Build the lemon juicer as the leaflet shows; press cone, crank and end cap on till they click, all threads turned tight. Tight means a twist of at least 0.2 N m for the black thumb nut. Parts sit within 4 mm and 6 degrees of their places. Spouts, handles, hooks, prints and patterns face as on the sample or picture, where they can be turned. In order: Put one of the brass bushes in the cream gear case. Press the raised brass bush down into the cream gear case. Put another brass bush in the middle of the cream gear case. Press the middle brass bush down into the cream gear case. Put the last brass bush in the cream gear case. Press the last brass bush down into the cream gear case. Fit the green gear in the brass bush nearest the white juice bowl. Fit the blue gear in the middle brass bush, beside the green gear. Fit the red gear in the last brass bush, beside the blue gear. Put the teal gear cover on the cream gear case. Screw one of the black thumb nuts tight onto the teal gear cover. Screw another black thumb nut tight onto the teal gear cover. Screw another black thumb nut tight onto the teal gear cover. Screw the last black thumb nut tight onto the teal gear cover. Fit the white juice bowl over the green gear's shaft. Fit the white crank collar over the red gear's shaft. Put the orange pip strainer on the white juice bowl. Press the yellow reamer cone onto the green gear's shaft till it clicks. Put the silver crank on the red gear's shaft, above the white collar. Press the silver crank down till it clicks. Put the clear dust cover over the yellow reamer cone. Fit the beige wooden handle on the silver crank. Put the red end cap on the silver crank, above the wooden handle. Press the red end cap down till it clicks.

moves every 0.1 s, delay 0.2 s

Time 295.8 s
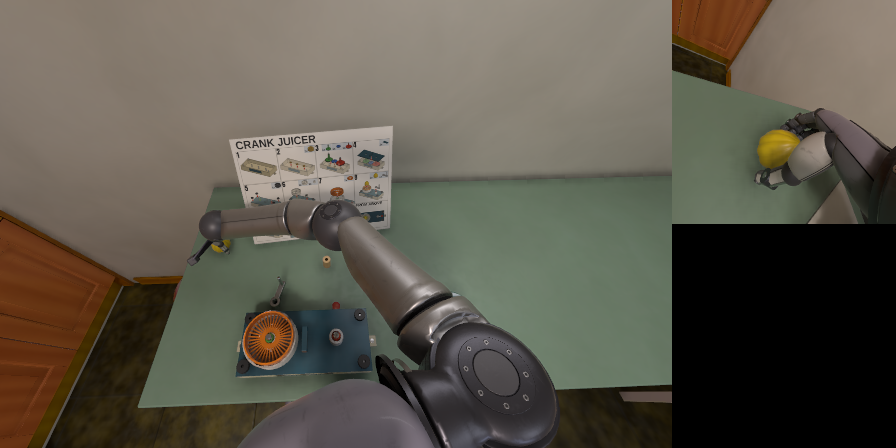C555 R415655340500600500426500568058t513504604i517575606m504575605r490574602e503587311 E478555

Rt500505500i500496500m500495500r500495500
Rt500505500i500496500m500495500r500495500
Rt500505500i500496500m500495500r500495500
Rt500499500i500495500m500500499r500495500
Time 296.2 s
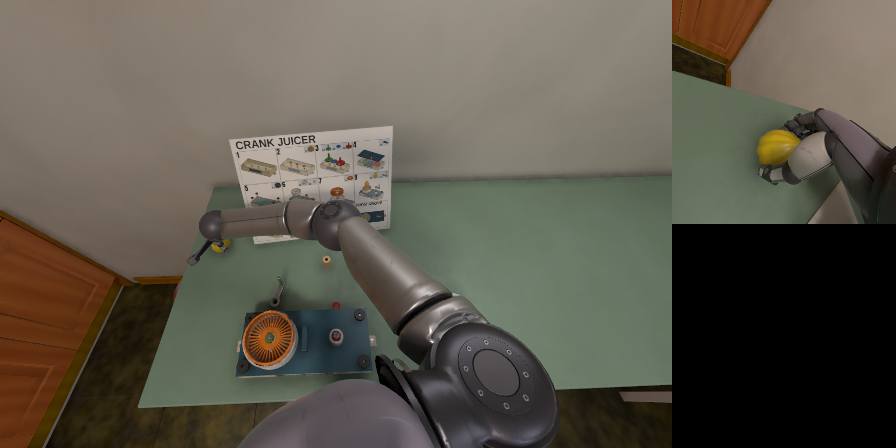C555 R415655340500600500426500568049t513509604i517570606m504570605r490568602e503587311 E478555

Ri500499500m500501500r500495500
Rt500509499i500497499m500497499r500499500
Rt501520497i500493499m500494499
Rt502526496i500488499m500492499
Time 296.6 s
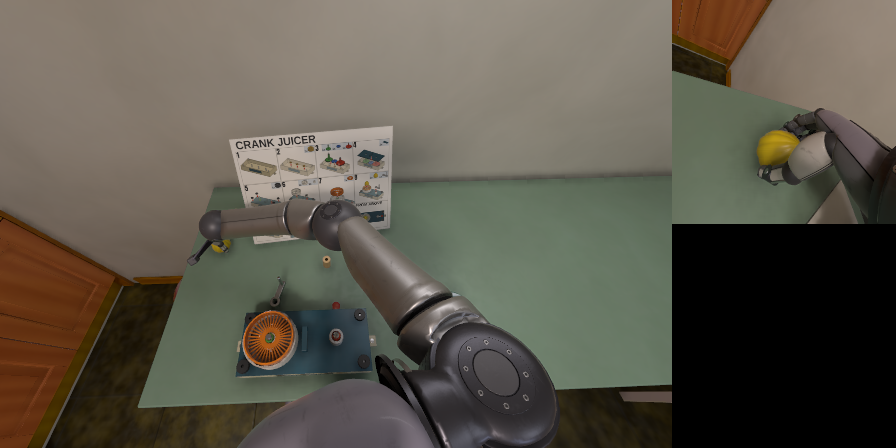C555 R415655340500600500426500568048t513509604i517569605m503569605r490563602e503587311 E478555

Rt502523496i500488499
Rt501523495i500486498m500490498r500498500
hold
Ri499485498m500489498
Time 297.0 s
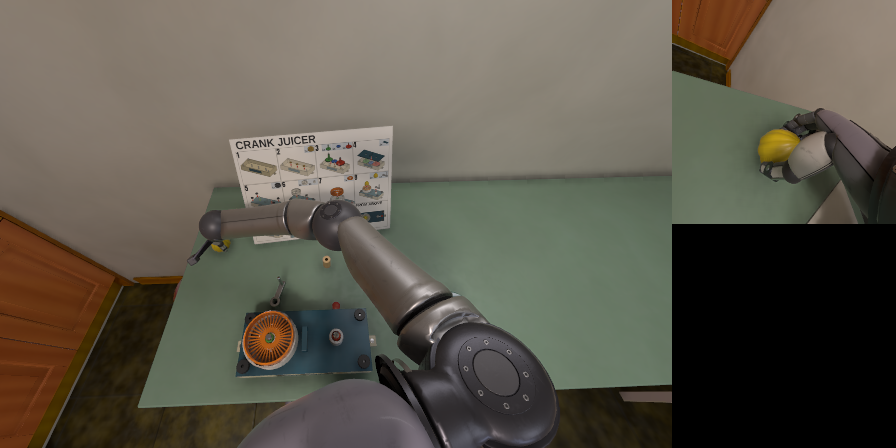C555 R415655340500600500426500568045t513512604i518569605m503570605r490564602e503587311 E478555

hold
Rm501490498r500497500
R500493499
R500482499
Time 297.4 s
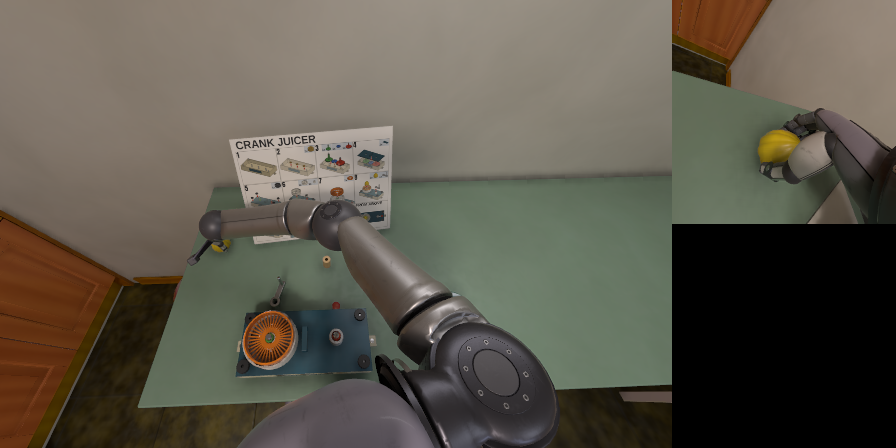C555 R415655340500600500426500568044t513512604i517568605m503569605r490563602e503587311 E478555

R500469499
R500459499
R501456499e508479508
R500459499
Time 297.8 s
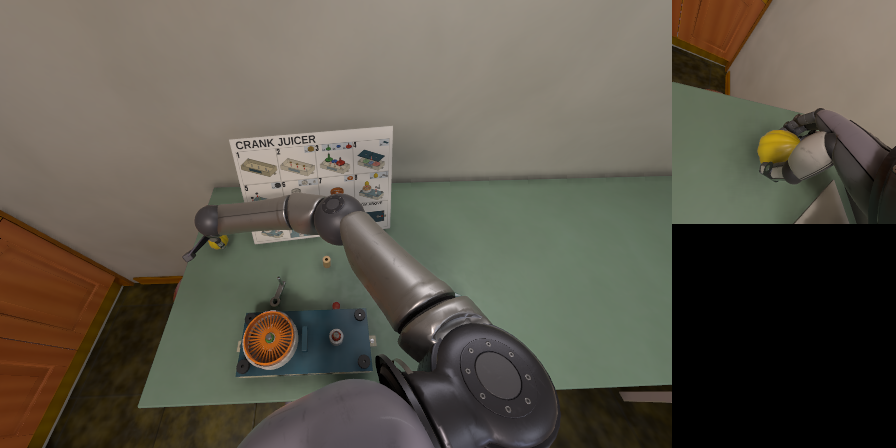C555 R415646340500600500426500568044t513512604i517568605m503569605r490563602e505582312 E478555

R500469499
hold
R500493499
hold
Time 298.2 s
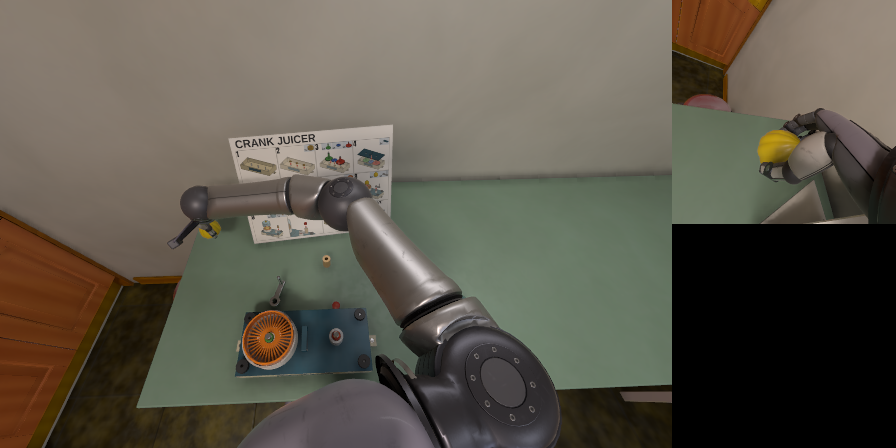C555 R415634340500600500426500568044t513512604i517568605m503569605r490563602e506576314 E478555

hold
hold
B497501497
B488503489
B474505478
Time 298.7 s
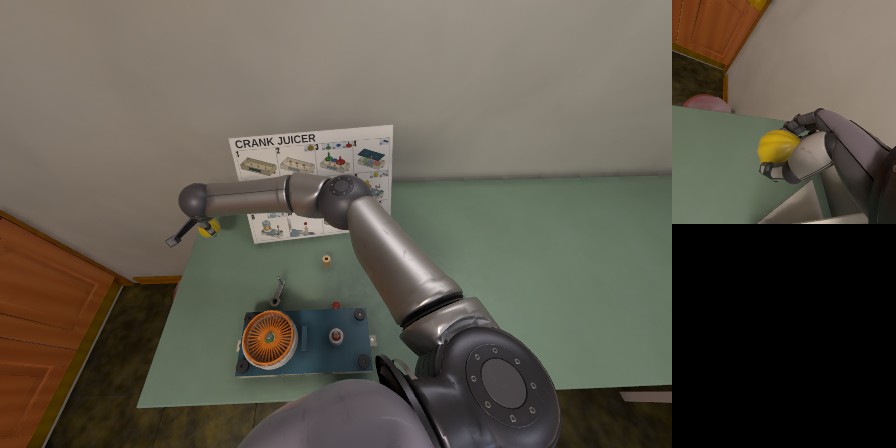C555 R415634340500600500426500568044t513512604i517568605m503569605r490563602e506576314 E478555

B461508467
B450511458
B442513451
B438514446
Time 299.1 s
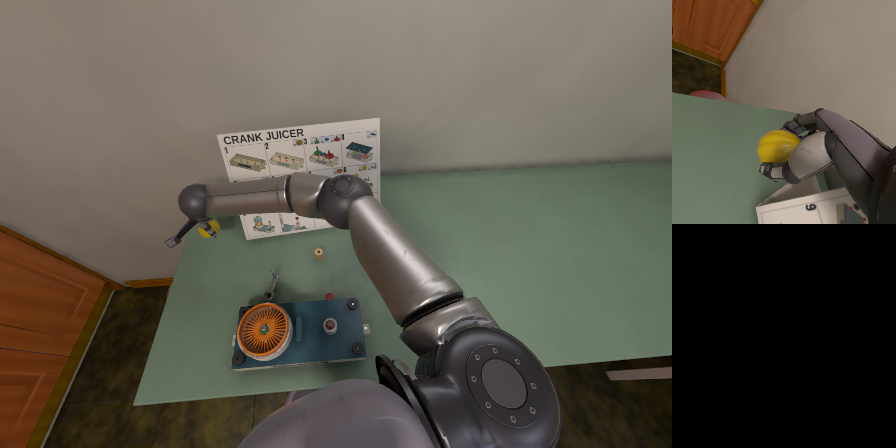C555 R415634339500600500427500568044t513512604i517568605m503569605r490563602e509575310 E478555

B437515445
B439515447
B444513451
B452511458
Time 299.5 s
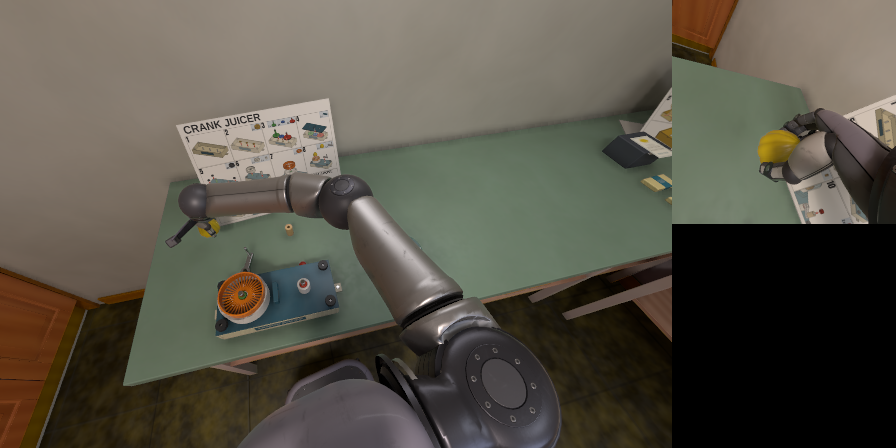C555 R415634340500600500426500568044t513512604i517568605m503569605r490563602e508576311 E478555

B463508467
B475505479
B489502490
hold
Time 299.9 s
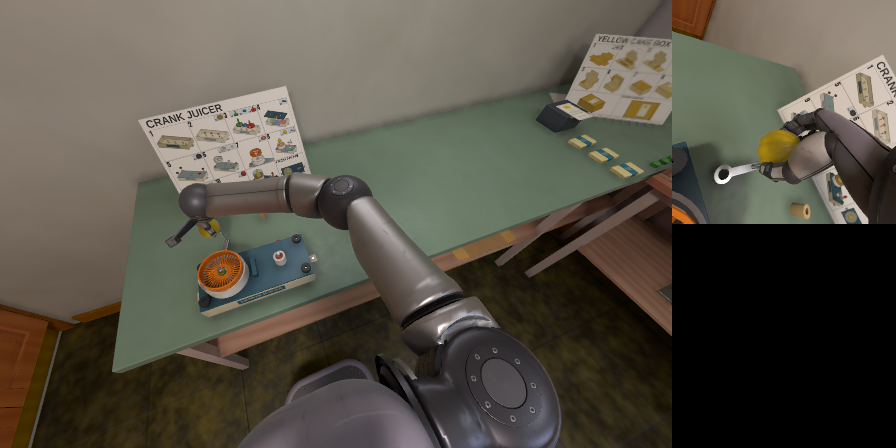C555 R415633341500600500426500568044t513512604i517568605m503569605r490563602e506576315 E478555

hold
hold
hold
hold
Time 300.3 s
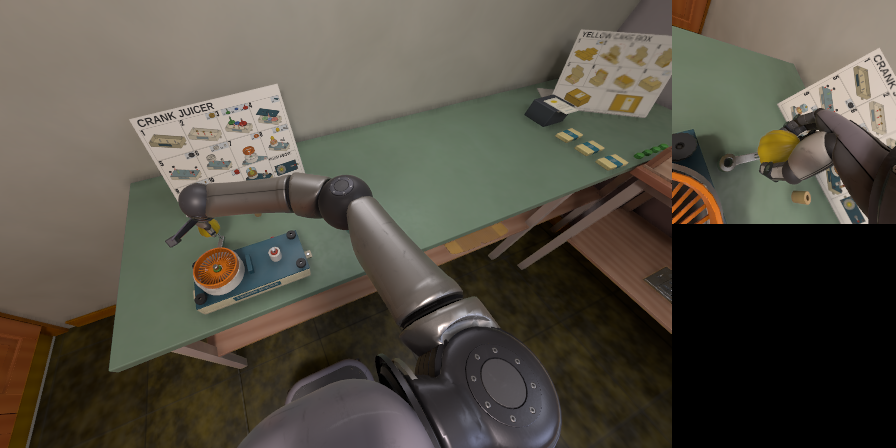C555 R415634340500600500426500568044t513512604i517568605m503569605r490563602e506576314 E478555

R506488487500496500500
R511479476500491500500
R518469463500486500500
R522467454500484500500e531479511
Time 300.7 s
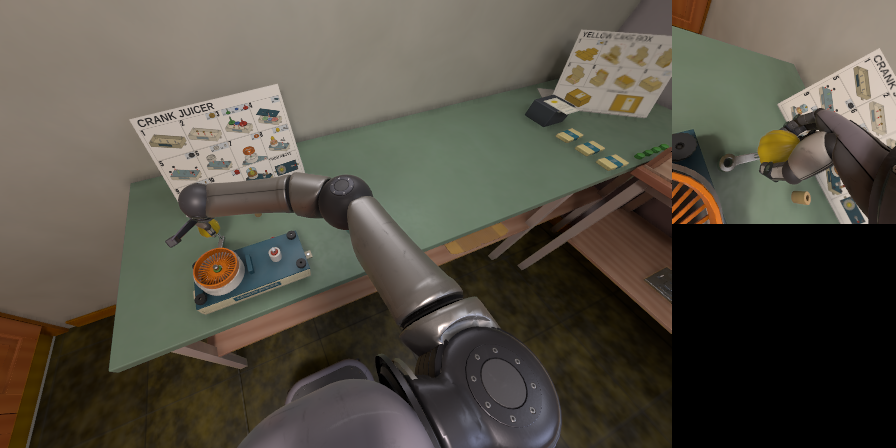C555 R416632338500600500425500566044t513512604i517568605m503569605r490563602e509574316 E478555

R525477447500483500500t500523495i500487498r500497499e533486510
R526491444500483500500e529494508
R524502449500485500500e524498506
R519506458500487500500e517502504
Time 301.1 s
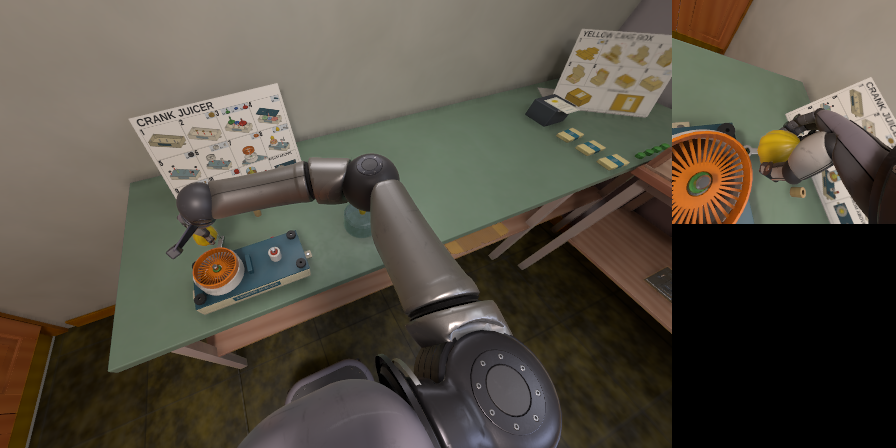C555 R423623323500600501414499551044t513512604i518568605m503569605r489562602e520568319 E478555

R512504474
hold
R501500496499499499500
hold
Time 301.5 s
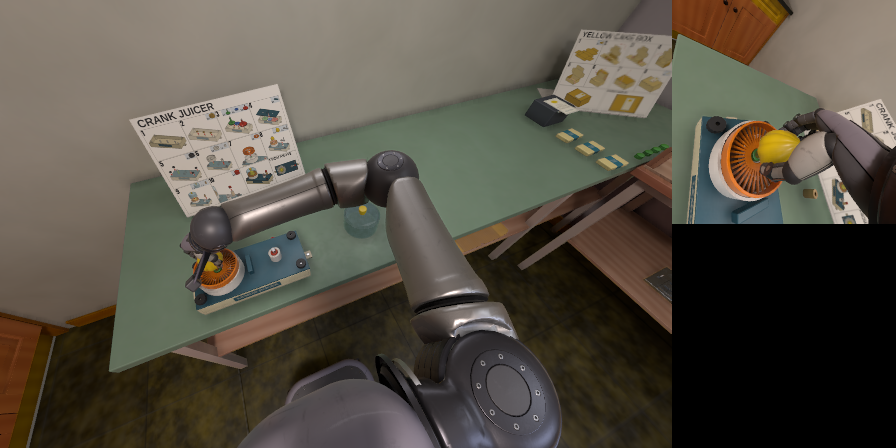C555 R430625310499600501408499539044t512511604i518568605m504569605r489562602e524569320 E478555

hold
hold
hold
hold
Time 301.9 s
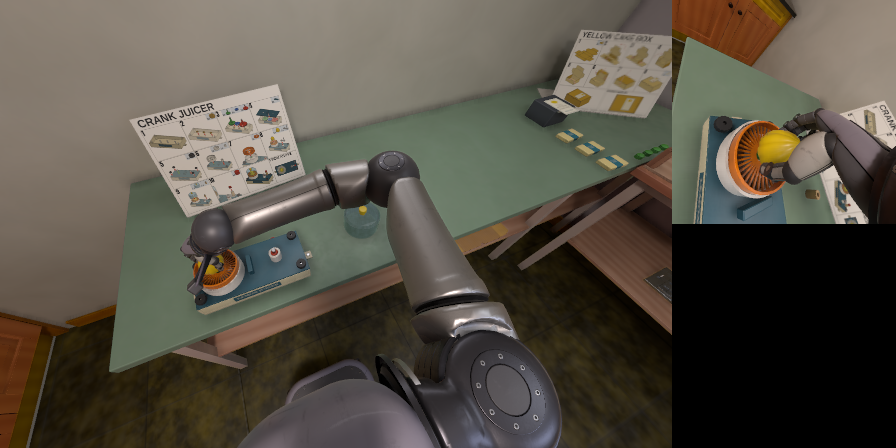C555 R430625310500600500408500538044t512511604i518568605m504569605r489562602e524569320 E478555

R500501499
R499503500
R499505500
R499505501
R499505500
R499505500
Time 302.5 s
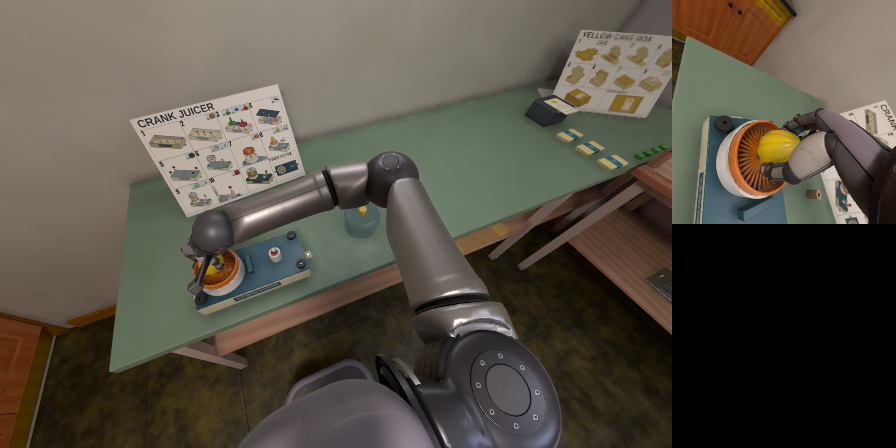C555 R430626310500600500408500538044t512511604i518568605m504569605r489562602e524569320 E478555

R500506499
R500506499
R500506499
R500505499
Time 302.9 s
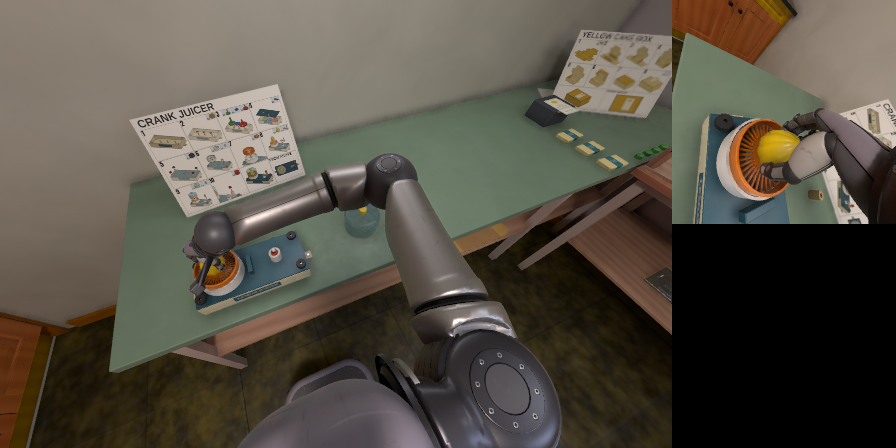C555 R430628310500600500408500538044t512511604i518568605m504569605r489562602e523570320 E478555

R500505499
R500505499t502524495i499487498r501498500
R499505499
hold
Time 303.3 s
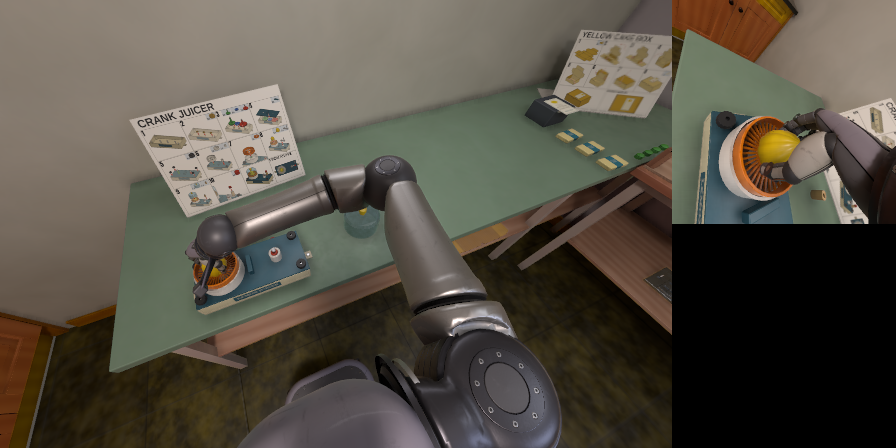C555 R430630310500600500408500538044t512511604i518568605m504569605r489562602e523571320 E478555

hold
hold
Rt502534490i499481496m500487497r501496499
Rt503537488i499479496m500486497r501495499
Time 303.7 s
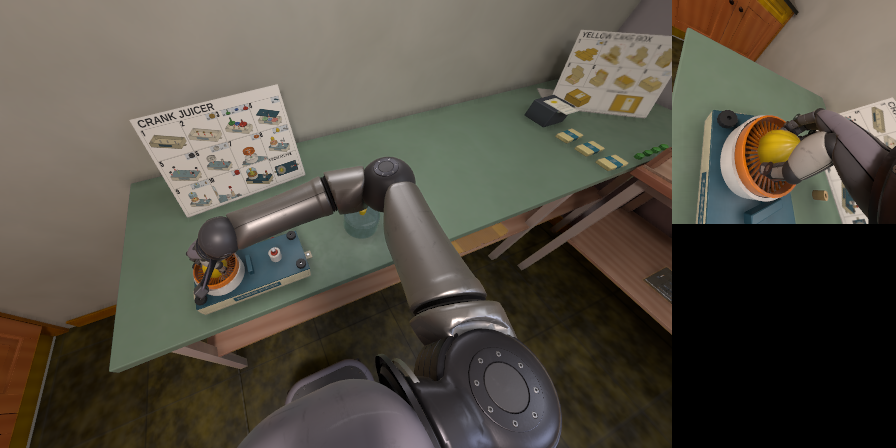C555 R429631310500600500408500538043t513512604i517567605m503568605r490561602e523572320 E478555

R500502499t503539487i499477495m500485497
hold
Rt503539486
R500503500
R500507500
R500510500
R500513500
R500516500
R500516500
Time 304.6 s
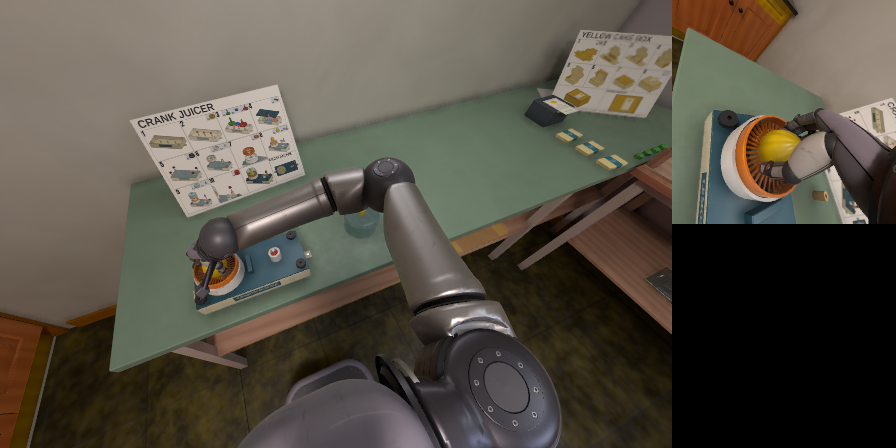C555 R429632311499600501408499538043t514512604i517567605m503568605r490561602e522572321 E478555

hold
hold
R500507500t502531492i500483497m501490498r500497500
R500501500t500511499i500494500m500496500r500499500
R500500500t500499500i500501500m500501500r500501500
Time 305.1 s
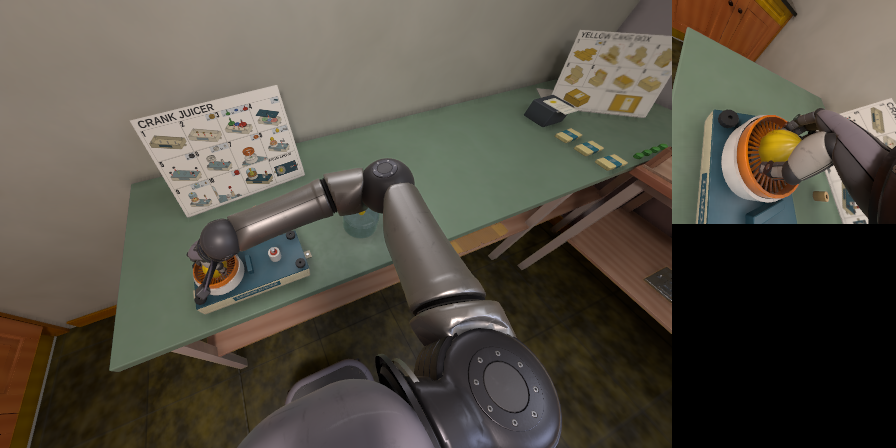C555 R429632311498600501408498538043t514512604i517567605m503567605r490561602e522572321 E478555

Rt500498500i500502500m500502500r500502500
R500499500t500498500i500503500m500503500r500504500
R500497499t500497500i500504500m500504500r500505500
R500490499t499488499i500512500m500511500r500515500e501497500
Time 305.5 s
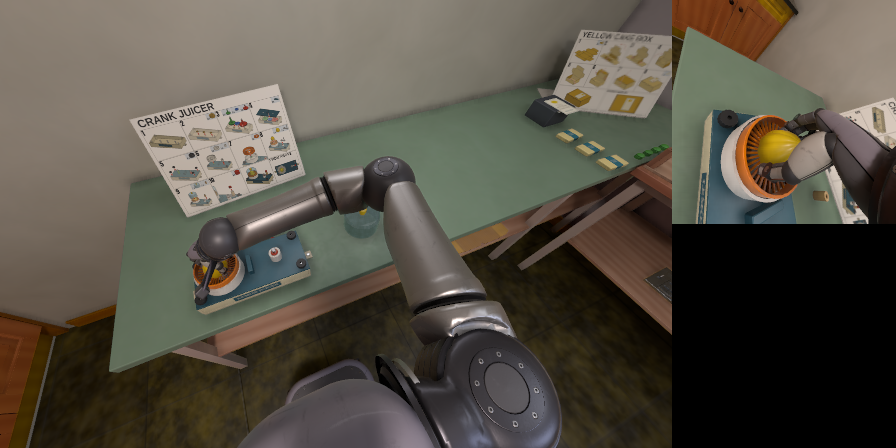C555 R430632310500600500408500538048t514509604i517569605m503569605r490563602e523571320 E478555

R500484499t499491500i500509500m501508500e501494500
R500480499t499495500i500504500m501504500e502492500
R500480499r500503500e502491500
R500487499t499501500
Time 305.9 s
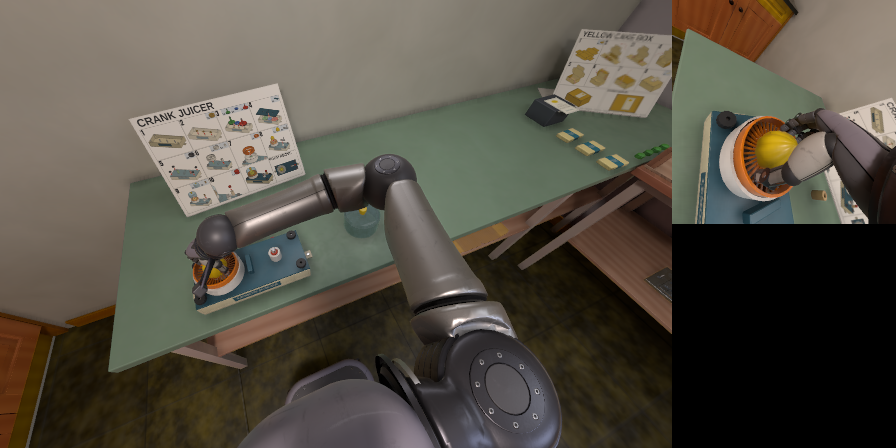C555 R430628310500600500408500538067t513499604i517579605m503579605r490577602e523569320 E478555

hold
Rt500501500
hold
hold
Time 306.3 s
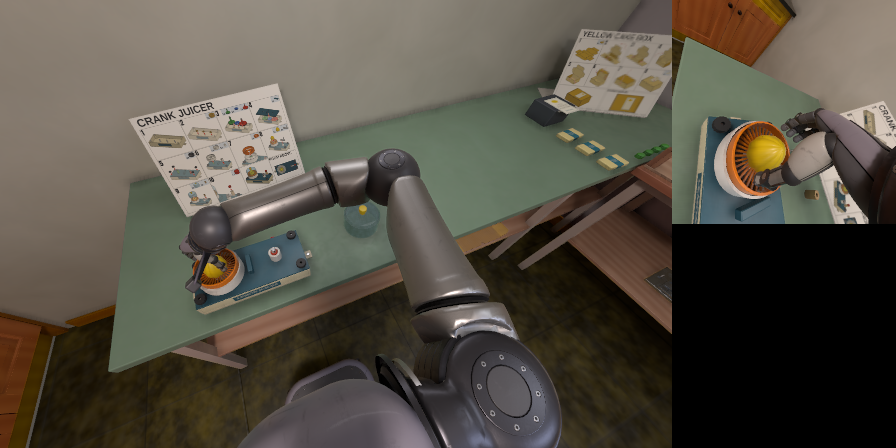C555 R430624310500600500408500538066t513500604i517579605m503578605r490578602e524568320 E478555

hold
R500499499t500498500i501503500m500502500r500494500
Rt500494500i502507500m501505500r500473492
Rt500491499i502509499m501509500r501458473
Rt500492499i502507499m502509500r502465459
Rt500495499r502484464
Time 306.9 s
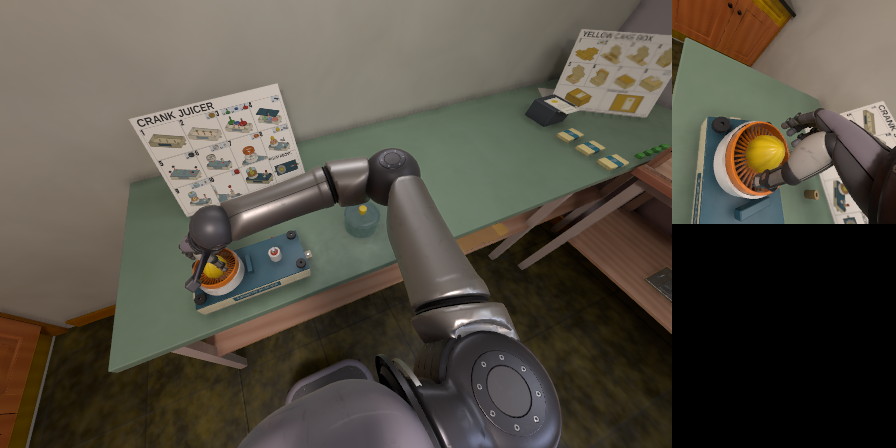C555 R430623310500600500408500538077t513495604i519586605m504583605r490550592e524568320 E478555

hold
Rm500501500
Rr500500497
R498494501500499500500t500513501i500492501m500492500
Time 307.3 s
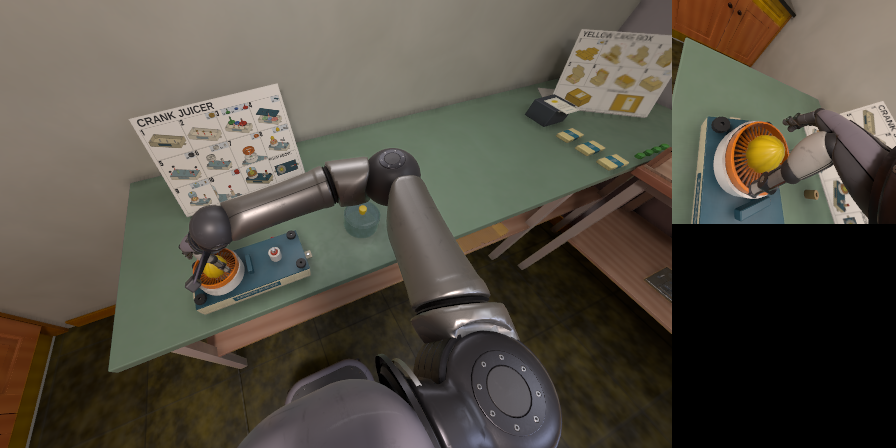C555 R430623310500600500408500538081t512490603i520589604m506589605r492534557e524568320 E478555

R497483504500496500500t500516501i500488501m500488500
R491479513500491500500t500514501i500489500m500488500
R484486525500486500500t500512500i500494499m500488500
R479502534500482500500t500507500i500492499m500488500e487512498
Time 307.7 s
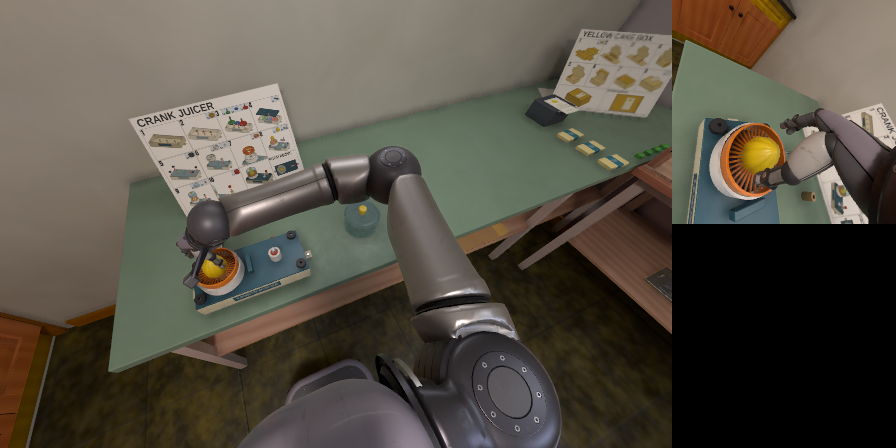C555 R429619312500600500406500534061t513504605i520577606m505578605r492534555e524565320 E478555

R477518536500479501500t500506500i500489500m500489500e483526498
R479530534500479501500t500505500m500495500
R481537530501479501500m500497500
R485537525501481500500t500504499m500497499
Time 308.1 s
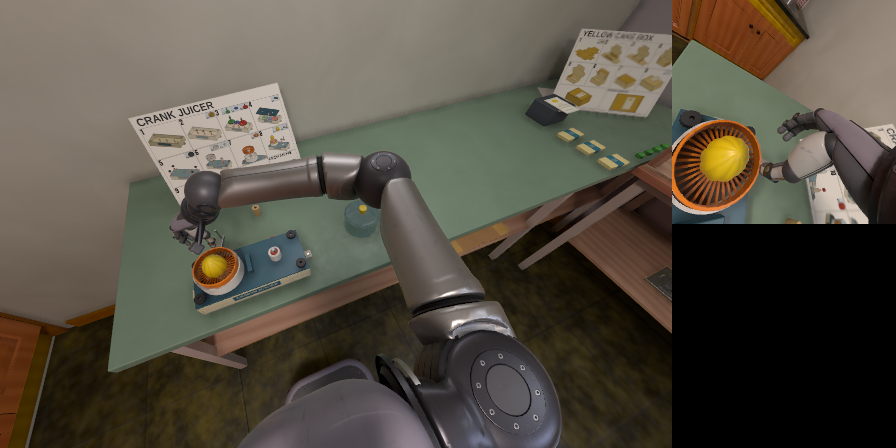C555 R421623324500600499401500512041t513512605i520566606m505566605r492534555e519572319 E478555

R487533520501483500500t501515497i499493499m500491498r500500498
R492524513501488500500t500499500i500499500m500499500r500500501
R496514506501493500500t500496501i500501500m500502501r500500501
Rm500504501
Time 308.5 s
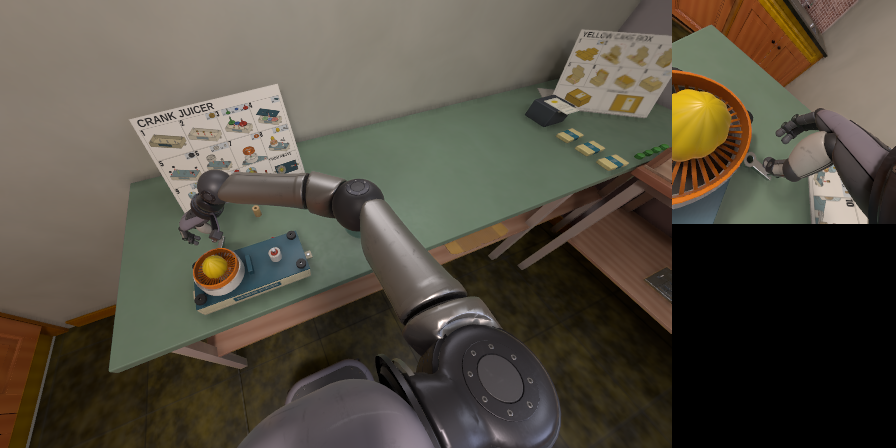C555 R417635332500600499400500492027t513522603i520561605m505560604r492534554e510582315 E478555

R500500500
hold
hold
R500509499
R501520498
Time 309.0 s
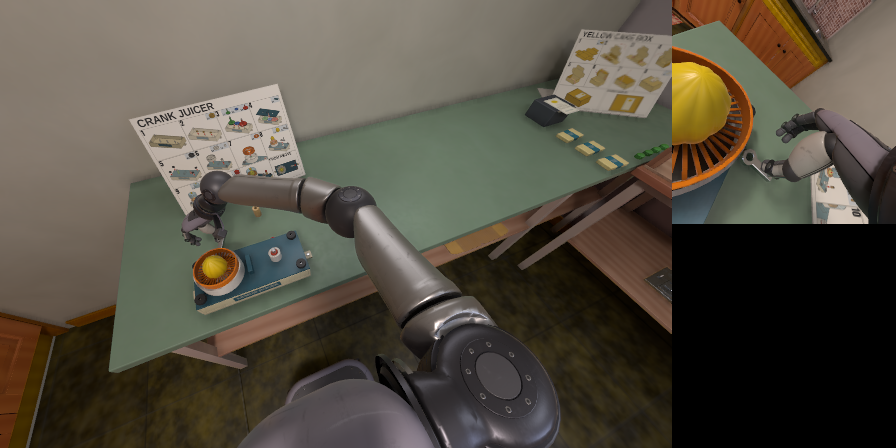C555 R416637332500600500401500489037t513515605i520564605m505564605r492534556e509583315 E478555

R502529498e498517496
R501531499e497519494
R500529499e496519493
R500527499
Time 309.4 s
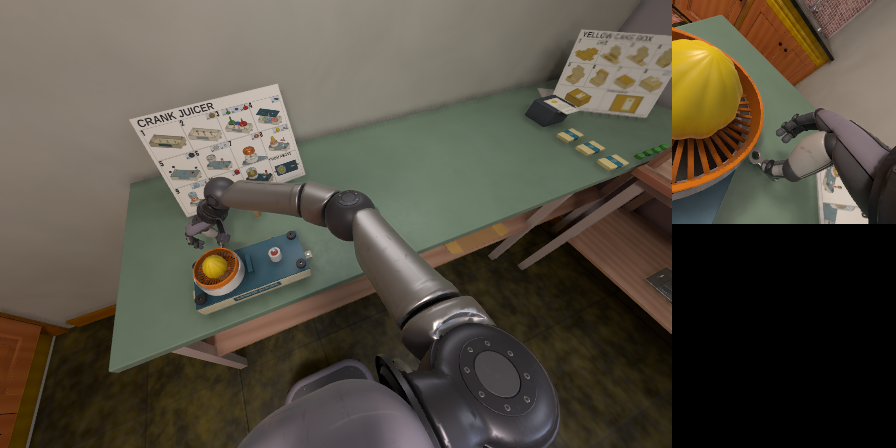C555 R417643332500600500401500489037t513515605i520564605m505564605r492534556e508587313 E478555

R500521499
R500516499
R500509499
hold
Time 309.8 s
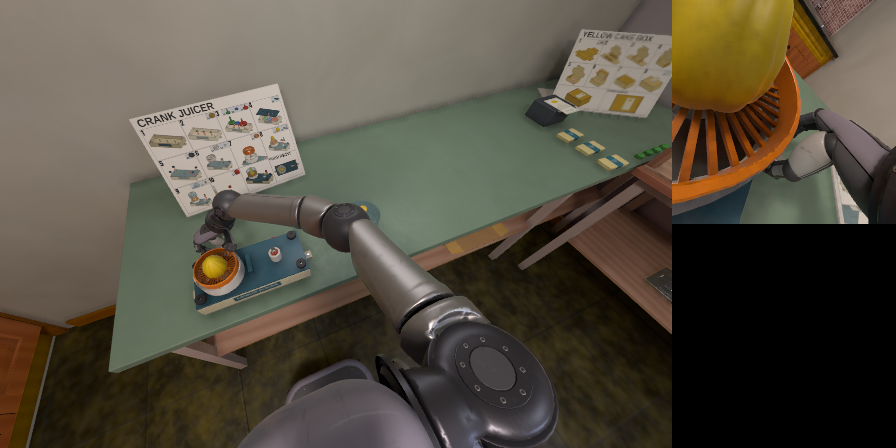C555 R416652332500600500401500489037t513515605i520564605m505564605r492534556e507592311 E478555

hold
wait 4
R500498500
hold
hold
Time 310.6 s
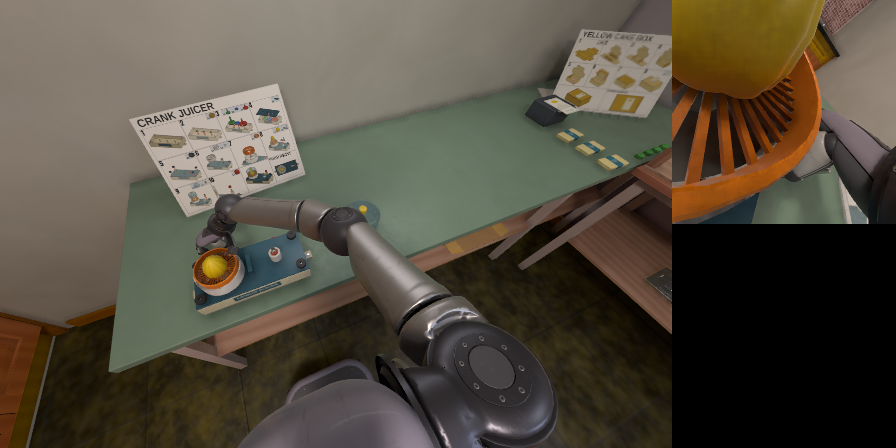C555 R417654332500600500401500489037t513515605i520564605m505564605r492534556e506592311 E478555

hold
R500484499
R500468499
R500450499
R500443499e510472510
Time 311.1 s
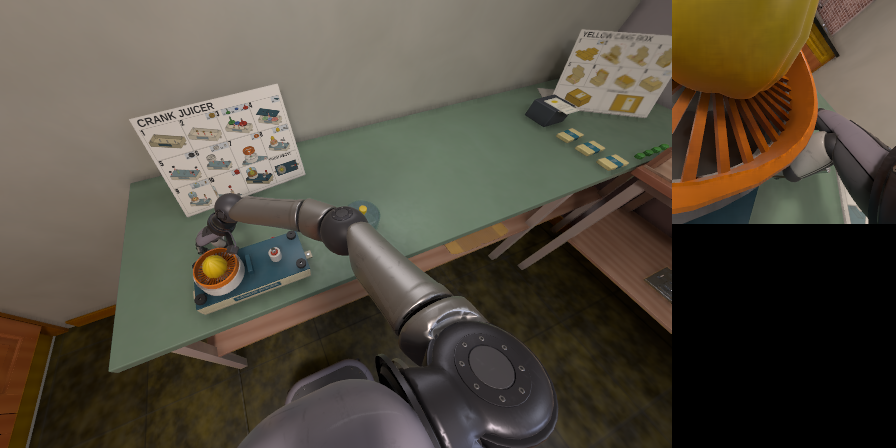C555 R416651333500600500401500489037t513515605i520564605m505564605r492534556e507590312 E478555

R500446499
R500456498
R500473499
R500487499
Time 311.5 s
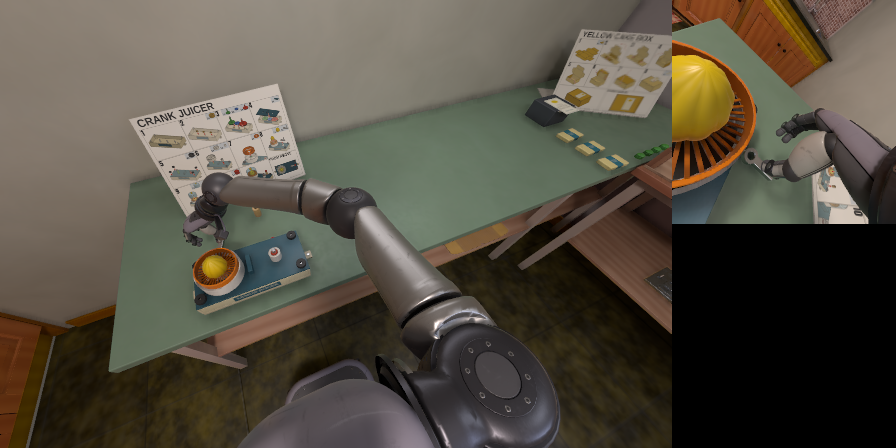C555 R416632333500600500401500489037t513515605i520564605m505564605r492534556e510581315 E478555

hold
hold
hold
R500511498
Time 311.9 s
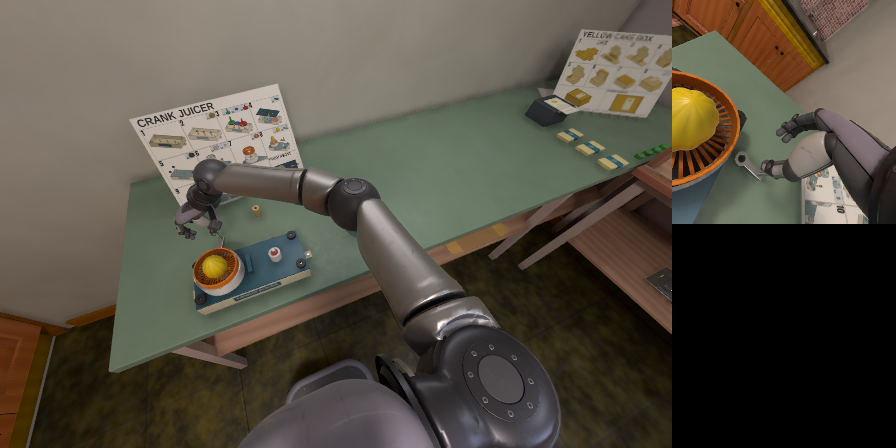C555 R417629333500600500401500489037t513515605i520564605m505564605r492534556e510579316 E478555

R500522498
R500531498
R500533499
R500534499e497521494
R500534499
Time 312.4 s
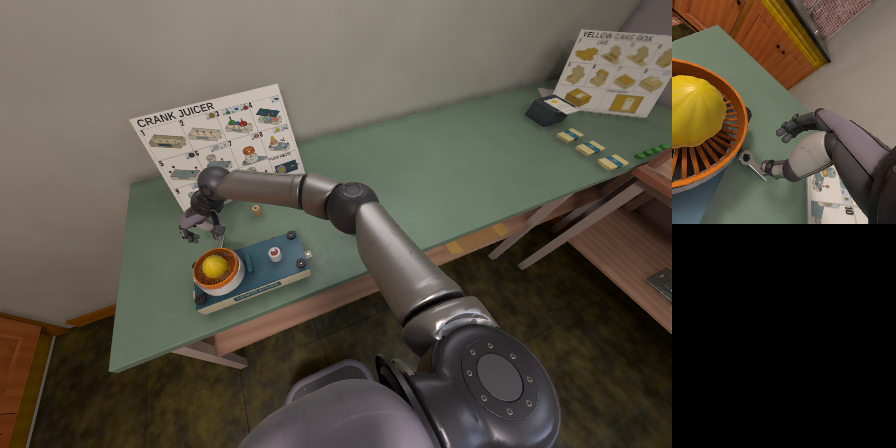C555 R417636332500600500401500489037t513515605i520564605m505564605r492534556e509583315 E478555

R500532498
R500529499
R500524499
R500518499
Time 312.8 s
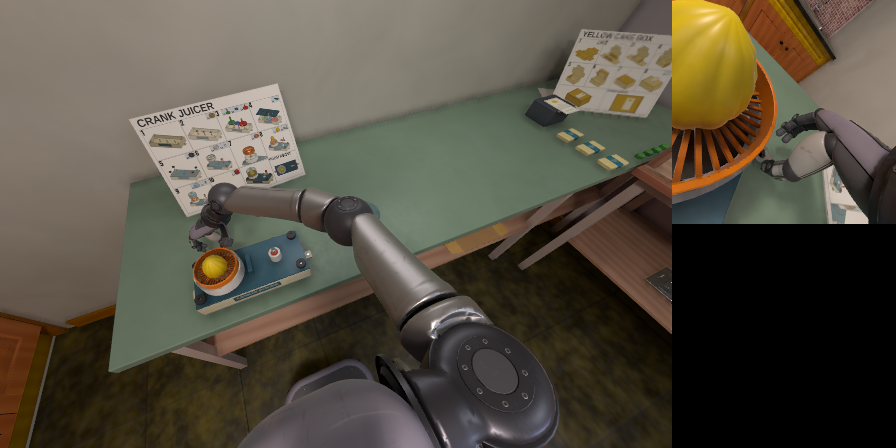C555 R417648332500600500401500489037t513515605i520564605m505564605r492534556e507590312 E478555

R499510499
R500504499
hold
hold
